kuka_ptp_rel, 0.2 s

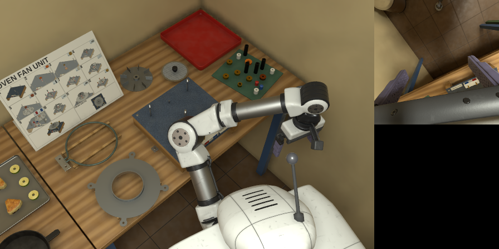R joints -6 122 48 103 44 115 59, 393 -278 328, 0 0 -100, 0 100 0, 110. Torso joints 542. Base. Camera -18 260 1311, 51 -24 -83, -42 -91 0

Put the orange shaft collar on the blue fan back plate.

PTP_REL {A1 -0.05, A2 -0.05, A3 -0.03, A4 0.02, A5 0.01, A6 0.01, A7 0.03}
SET_base({forward 38.1, left -38.3, turn_left 0.39})
